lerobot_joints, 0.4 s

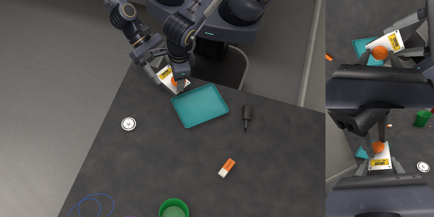R joints 26 43 46 111 9 10 105, 505 12 896, 34 77 -53, 91 -41 0, 64. L joints -35 43 -21 77 -5 69 143, 521 59 915, 0 0 -100, -84 -54 0, 57. Torso joints 421. Camera 1114 269 1832, -45 -20 -87, -38 92 -2
{"right_j1.pos": 26.3, "right_j2.pos": 43.3, "right_j3.pos": 46.1, "right_j4.pos": 110.6, "right_j5.pos": 9.0, "right_j6.pos": 10.2, "right_j7.pos": 105.1, "right_grip.pos": 58, "left_j1.pos": -35.5, "left_j2.pos": 42.6, "left_j3.pos": -21.3, "left_j4.pos": 77.3, "left_j5.pos": -5.3, "left_j6.pos": 68.8, "left_j7.pos": 143.3, "left_grip.pos": 51, "t1.pos": 421.5}

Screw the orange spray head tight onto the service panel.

{"right_j1.pos": 26.4, "right_j2.pos": 43.3, "right_j3.pos": 46.3, "right_j4.pos": 110.6, "right_j5.pos": 9.1, "right_j6.pos": 10.3, "right_j7.pos": 105.1, "right_grip.pos": 49, "left_j1.pos": -40.5, "left_j2.pos": 44.3, "left_j3.pos": -30.1, "left_j4.pos": 77.3, "left_j5.pos": 1.3, "left_j6.pos": 68.8, "left_j7.pos": 166.8, "left_grip.pos": 15, "t1.pos": 420.9}
